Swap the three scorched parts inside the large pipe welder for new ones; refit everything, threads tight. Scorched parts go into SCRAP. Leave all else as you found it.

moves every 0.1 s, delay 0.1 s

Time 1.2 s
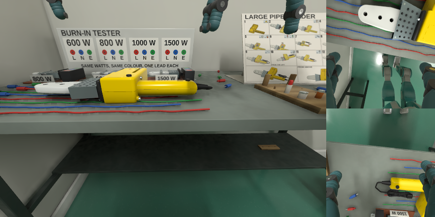C526 R537492308500600499402500482126t500425646i512574647m488574647e609444296 L437484313500600501598500519126t500575645i512426647m488426647e384437262 E490525

hold
R500497500 L500497500
R500490500e499501502 L500489500e499502502
R500481499501500500500e498497502 L500480499501500500500e500499503
R500475500e498492501 L500475499e501493502
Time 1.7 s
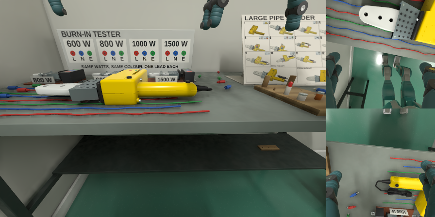C526 R537486308500600500402500482126t500425646i512574647m488574647e609444296 L437478312500600502598500519126t500575645i512426647m488426647e384438263 E490525

R500473499501500500500e497487499 L501473499501500500500e503488501
R500474499e498483497 L501474500e504483498
R500478500e498483496 L500478499e504482497
R500481500500500500500e499484495 L500480499e504483496
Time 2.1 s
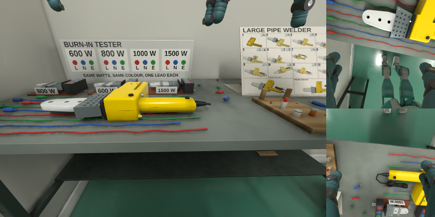C526 R537486307500600501402500481126t500425646i512574647m488574647e608449294 L438478311500600503598500519126t500575645i512426647m488426647e386443261 E490525

R500481500501500500500e499484494 L500481500501500500500e505483495
R500480500e498484493 L500481500e506482494
R500481499e498483491 L500482500e507482493
R500485500499500500500e497486490 L500486500499500500500e509484493
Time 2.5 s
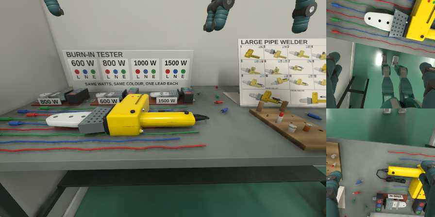C524 R536491306500600502402500482126t500425646i512574647m488574647e606454290 L437483311500600504598500518126t500575645i512426647m488426647e387447259 E490525

R500492501498500500500e496491489 L500493501498500500500e511488493
R500501502498500500500e496500494 L499502503498500500500e508497496
R500506502e497506500 L500507502e503504500
R500505501499500499500 L500507501
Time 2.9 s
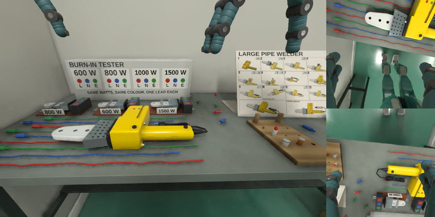C525 R538500307500600499402500482126t500425646i512574647m488574647e606463288 L438492312500600500598500518126t500575645i512426647m488426647e392455258 E490525

hold
hold
L500498499500500500500
E488502
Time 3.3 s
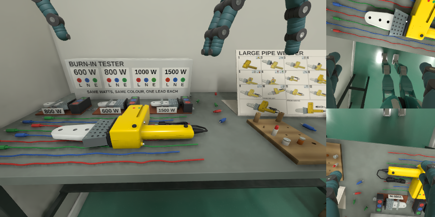C525 R538498307500600499402500482126t500425646i512574647m488574647e606462289 L438491312500600501598500518126t500575645i512426647m488426647e392454258 E490525

R499499500 L500499500 E461505
E428510
E402514
E393515
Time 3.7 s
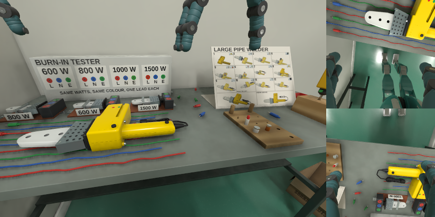C527 R525496313500600499405500468126t500425646i512574647m488574647e595460304 L426489304500600500595500532126t500575645i512426647m488426647e388452244 E475527

E404513
E434509
hold
hold
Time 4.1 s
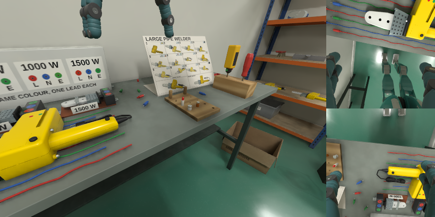C529 R489494315501600500426500433126t500425646i512574647m488574647e557457336 L402486267500600500574500568126t500575645i512426647m488426647e392449196 E456530

hold
hold
hold
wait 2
B505499498
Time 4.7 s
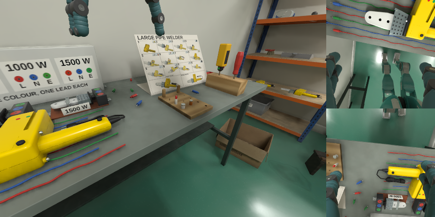C530 R485497313501600500430500429126t500425646i512574647m488574647e551460337 L401490260500600500570500572126t500575645i512426647m488426647e394453189 E455530

B516497492
B531495485
B544493479
B552491475
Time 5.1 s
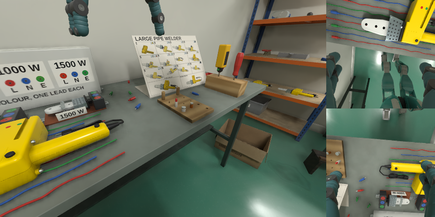C530 R482497322501600500428500430126t500425646i512574647m488574647e550460343 L397489270500600501571500570126t500575645i512426647m488426647e391452196 E455530

B557490472
B557490472
B553490474
B546492477
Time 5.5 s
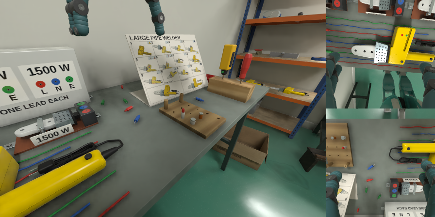C530 R484493325501600499427500431126t500425646i512574647m488574647e552456344 L398485275500600500573500569126t500575645i512426647m488426647e391448200 E455530

B535494482
B522496489
hold
hold
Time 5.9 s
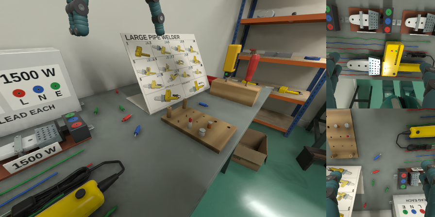C530 R486498312501600499430500429126t500425646i512574647m488574647e553461336 L402490259500600500570500571126t500575645i512426647m488426647e395453188 E455530

hold
hold
hold
hold
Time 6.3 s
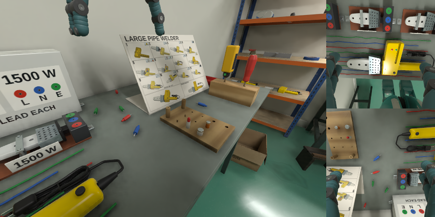C530 R486495316501600500429500429126t500425646i512574647m488574647e553458339 L401487263500600500571500571126t500575645i512426647m488426647e394450192 E455530

hold
hold
hold
hold
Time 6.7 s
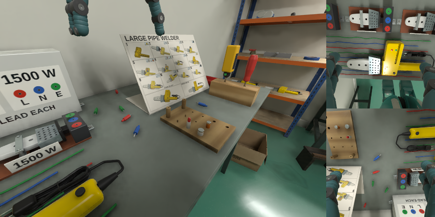C530 R486495315501600500429500429126t500425646i512574647m488574647e553458339 L401487263500600500571500571126t500575645i512426647m488426647e394450192 E455530

E503500
E519503
E547508
E581514
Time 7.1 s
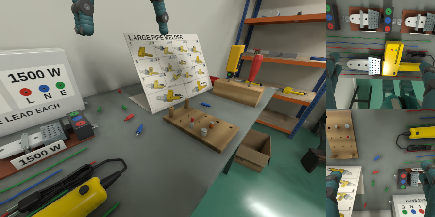C530 R488495315501600500428500431126t500425646i512574647m488574647e555458338 L402487265500600500572500569126t500575645i512426647m488426647e393450194 E459531

E611519
E631522
E638524
E631523
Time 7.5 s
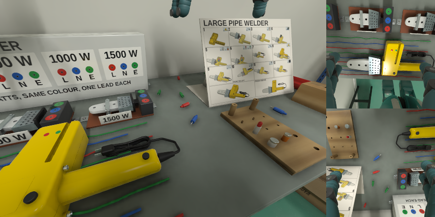C535 R523495313500600499406500467126t500425646i512574647m488574647e593458305 L424487302500600500594500534126t500575645i512426647m488426647e387451241 E489536

E610519
E579513
hold
hold
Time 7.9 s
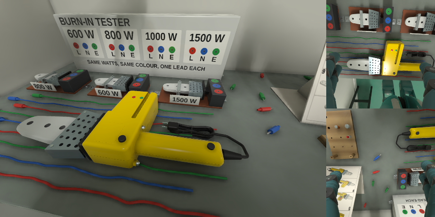C540 R561493289500600499402500517126t500425646i512574647m488574647e619456247 L470485328500600501599500483126t500575645i512426647m488426647e407449293 E512540

hold
hold
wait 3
R500500501 L500500501 B499500500
R502500503 L502500503 B497501500
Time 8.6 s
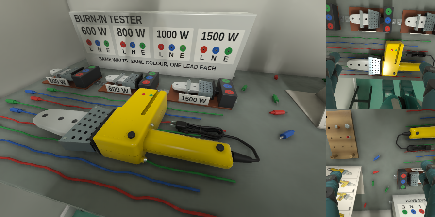C540 R565493284500600499403500524126t500425646i512574647m488574647e620456239 L477485330500600501597500476126t500575645i512426647m488426647e412448299 E514540

R503500506 L504500505 B494502500
R504499508 L504500508 B491502500
R505499509 L505500509 B489503500
R506500509 L505499509 B488503500
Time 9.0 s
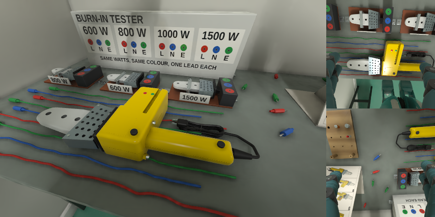C540 R565491289500600499403500525126t500425646i512574647m488574647e617455241 L477484335500600500597500476126t500575645i512426647m488426647e413447302 E514540

R505500509 L505500509 B489503500
R503500507 L504500508 B492502500
R502500505 L503500505 B495501500
R502501503
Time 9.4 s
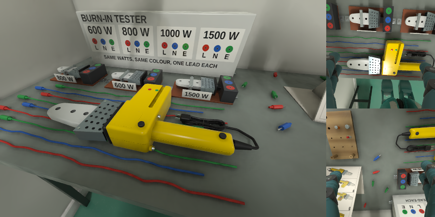C540 R567493293500600499403500523126t500425646i512574647m488574647e618457244 L478486338500600500597500477126t500575645i512426647m488426647e417449302 E514540

hold
L500500501
hold
hold
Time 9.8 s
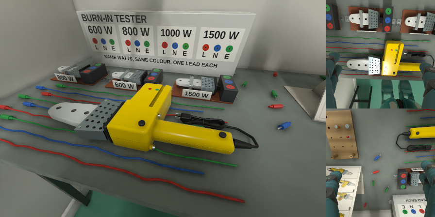C540 R568494294500600499403500523126t500425646i512574647m488574647e618457244 L479486339500600500597500477126t500575645i512426647m488426647e417449302 E514540

hold
hold
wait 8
R500505500t500506500i500494500m500494500
R500509500t500512500i500488500m500488500e502499497
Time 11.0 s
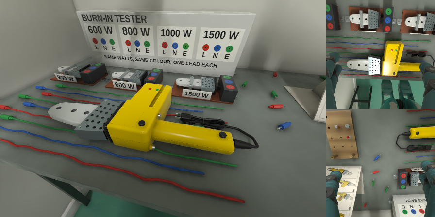C540 R568495294500600499403500523125t500428646i512570647m488570647e618458244 L479486338500600501597500477126t500575645i512426647m488426647e417449302 E514540

R500507500i500489500m500489500
Rt500510499i500490499m500490499
Rt500507500i500489500m500489500
Rt500506500i500489500m500489500
